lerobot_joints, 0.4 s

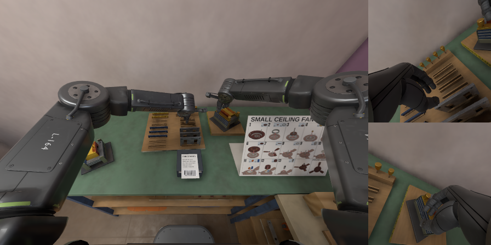R joints 105 29 -125 78 75 -53 80, 655 -186 1020, -6 5 -100, 94 -34 -7, 14, tips 13 26 104, 20 52 105, 5 53 105, -8 34 55, -18 33 50. L joints 96 11 -112 82 60 -65 92, 600 -8 1001, -1 -4 -100, -99 -14 2, 14, tips 13 -26 104, 20 -52 105, 5 -52 105, -9 -34 55, -18 -32 50. Torso joints 791. Base. Head 0 46. Camera 134 7 1463, 70 0 -72, 0 -100 0
{"right_j1.pos": 105.2, "right_j2.pos": 28.7, "right_j3.pos": -125.2, "right_j4.pos": 78.3, "right_j5.pos": 74.9, "right_j6.pos": -53.5, "right_j7.pos": 80.1, "right_grip.pos": 17, "right_thumb_x.pos": 12.5, "right_thumb_y.pos": 26.2, "right_thumb_z.pos": 104.3, "right_index_x.pos": 19.6, "right_index_y.pos": 52.4, "right_index_z.pos": 105.4, "right_middle_x.pos": 5.3, "right_middle_y.pos": 53.0, "right_middle_z.pos": 105.2, "right_ring_x.pos": -8.4, "right_ring_y.pos": 34.0, "right_ring_z.pos": 55.5, "right_little_x.pos": -18.0, "right_little_y.pos": 32.5, "right_little_z.pos": 50.3, "left_j1.pos": 95.9, "left_j2.pos": 10.6, "left_j3.pos": -111.7, "left_j4.pos": 82.2, "left_j5.pos": 60.4, "left_j6.pos": -65.1, "left_j7.pos": 92.5, "left_grip.pos": 17, "left_thumb_x.pos": 12.7, "left_thumb_y.pos": -25.8, "left_thumb_z.pos": 104.4, "left_index_x.pos": 19.6, "left_index_y.pos": -52.4, "left_index_z.pos": 105.3, "left_middle_x.pos": 5.4, "left_middle_y.pos": -52.5, "left_middle_z.pos": 105.0, "left_ring_x.pos": -8.5, "left_ring_y.pos": -33.8, "left_ring_z.pos": 55.2, "left_little_x.pos": -18.0, "left_little_y.pos": -32.4, "left_little_z.pos": 50.4, "t1.pos": 791.1, "forward.pos": 0.0, "left.pos": 0.0, "turn_left.pos": 0.0, "pan.pos": 0.0, "tilt.pos": 45.8}

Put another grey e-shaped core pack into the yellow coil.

{"right_j1.pos": 105.2, "right_j2.pos": 28.7, "right_j3.pos": -125.2, "right_j4.pos": 78.4, "right_j5.pos": 74.9, "right_j6.pos": -53.5, "right_j7.pos": 80.1, "right_grip.pos": 17, "right_thumb_x.pos": 11.8, "right_thumb_y.pos": 26.0, "right_thumb_z.pos": 104.3, "right_index_x.pos": 19.6, "right_index_y.pos": 52.3, "right_index_z.pos": 105.4, "right_middle_x.pos": 5.4, "right_middle_y.pos": 53.1, "right_middle_z.pos": 105.7, "right_ring_x.pos": -8.4, "right_ring_y.pos": 34.6, "right_ring_z.pos": 55.3, "right_little_x.pos": -17.3, "right_little_y.pos": 32.6, "right_little_z.pos": 49.6, "left_j1.pos": 89.7, "left_j2.pos": 6.0, "left_j3.pos": -115.0, "left_j4.pos": 76.8, "left_j5.pos": 53.6, "left_j6.pos": -60.7, "left_j7.pos": 92.8, "left_grip.pos": 18, "left_thumb_x.pos": 12.7, "left_thumb_y.pos": -25.2, "left_thumb_z.pos": 104.7, "left_index_x.pos": 19.6, "left_index_y.pos": -52.3, "left_index_z.pos": 105.3, "left_middle_x.pos": 5.4, "left_middle_y.pos": -52.9, "left_middle_z.pos": 105.4, "left_ring_x.pos": -8.6, "left_ring_y.pos": -34.0, "left_ring_z.pos": 55.2, "left_little_x.pos": -17.8, "left_little_y.pos": -32.4, "left_little_z.pos": 50.5, "t1.pos": 791.3, "forward.pos": 0.1, "left.pos": -0.1, "turn_left.pos": 0.0, "pan.pos": 0.1, "tilt.pos": 45.8}
